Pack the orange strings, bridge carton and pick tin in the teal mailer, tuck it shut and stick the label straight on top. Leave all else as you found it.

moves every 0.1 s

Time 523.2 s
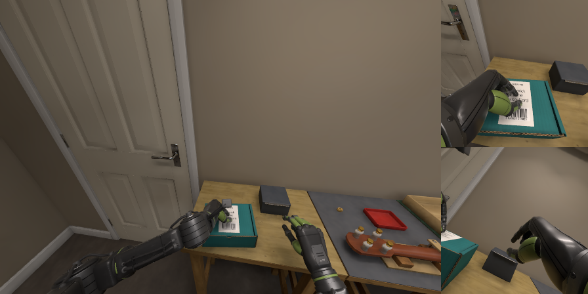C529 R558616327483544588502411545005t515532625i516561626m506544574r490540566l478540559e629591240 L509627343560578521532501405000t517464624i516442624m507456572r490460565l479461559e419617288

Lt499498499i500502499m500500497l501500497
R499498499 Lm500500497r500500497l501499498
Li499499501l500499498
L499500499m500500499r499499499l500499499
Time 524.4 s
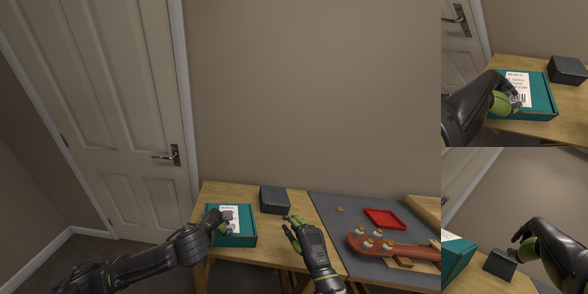C529 R558616327483544588502411545005t515532625i516561626m506544574r490540566l478540559e629591240 L509627334559578521532501405007t515469624i516439625m506457574r490460566l478461559e418618286

hold
L500505499499500500500i499498500
hold
hold
L499500499t500510500i498488500
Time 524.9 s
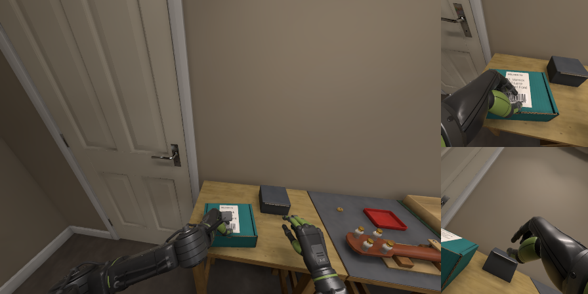C529 R558616327483544588502411545005t515532625i516561626m506544574r490540566l478540559e629591240 L509628334560577521532501405007t515469624i516438625m506456574r490460566l478461559e418619285

L496495500t500512500i498486501
L487487503500499499500t500509500i498486501
L477480506501498496500t500502500i500495500
L463480509503496494500i501502500e464484490
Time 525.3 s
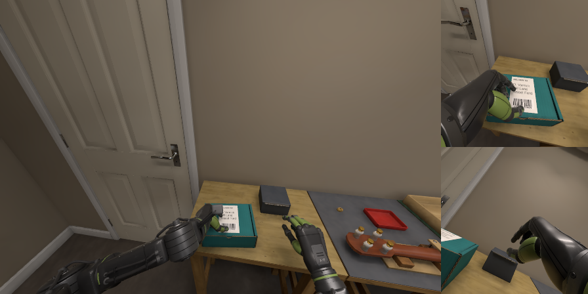C529 R558616327483544588502411545005t515532625i516561626m506544574r490540566l478540559e628591240 L504623335561576521533500406024t515479624i514424626m506456574r490460566l478461559e413616285

L452483513504495492500i501504500
L445486516504494491500t500499500i500504500
L444487518503493490500
L446487517504494490500e454464468
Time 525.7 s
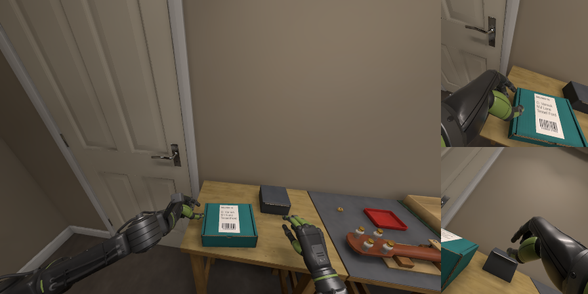C529 R558616327483544588502411545005t515532625i516561626m506544574r490540566l478540559e629591240 L479615344569565532543500410021t515478624i515428625m506456574r490460566l478461559e393606274

L450488515504494491500e461462471
L462491511503495494500
L476494507502497496500
L488497504
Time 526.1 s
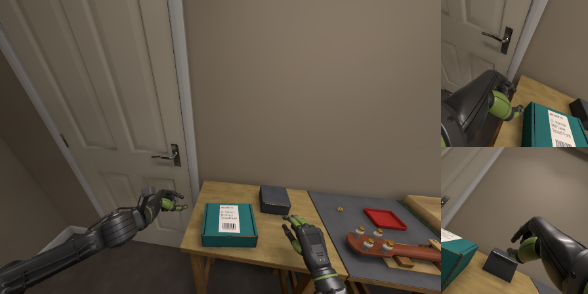C529 R558616327483544588502411545005t515532625i516561626m506544574r490540566l478540559e629591240 L465612348572558539547500412020t515478624i515428625m506456574r490460566l478461559e381593265

hold
L500499499
hold
hold
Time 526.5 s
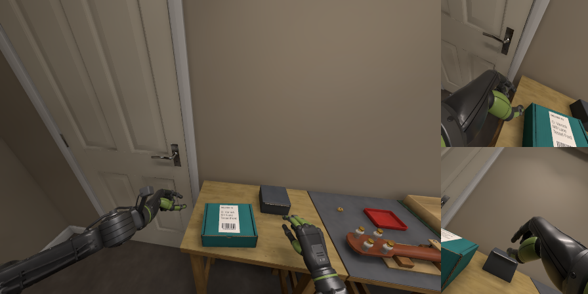C529 R558616327483544588502411545005t515532625i516561626m506544574r490540566l478540559e629591240 L465612348572558539548500412020t515478624i515428625m506456574r490460566l478461559e380592264

hold
hold
hold
hold
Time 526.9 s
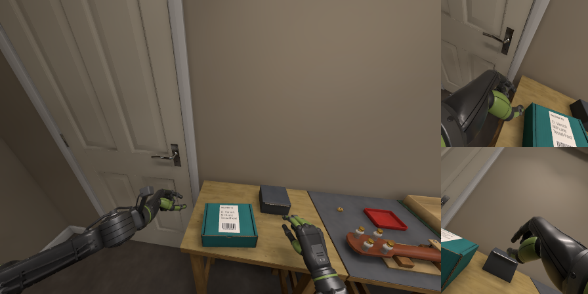C529 R558616327483544588502411545005t515532625i516561626m506544574r490540566l478540559e629591240 L465612348572558539548500412020t515478624i515428625m506456574r490460566l478461559e380592264

done
